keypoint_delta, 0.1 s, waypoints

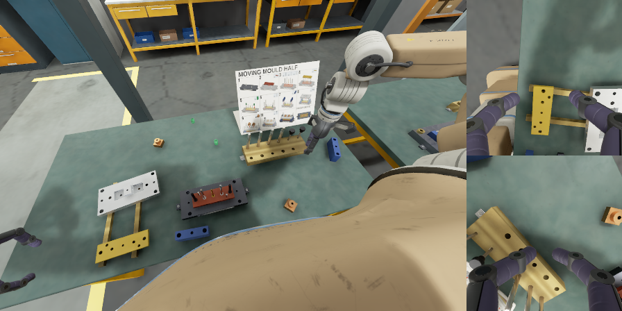R 275 460 350, 0 100 0, -43 0 -90, 18, tips 0 -18 146, 0 17 147. L -489 461 5, 0 100 0, -41 0 91, 59, tips 0 38 146, 0 -38 146. Base. Head -24 56. Camera 633, 0 83 56, 100 0 0

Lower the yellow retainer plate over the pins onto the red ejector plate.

R501500501498501495502501503t500500500i500500500 L502499501500501495497501503t500501500i500500500 B496477500
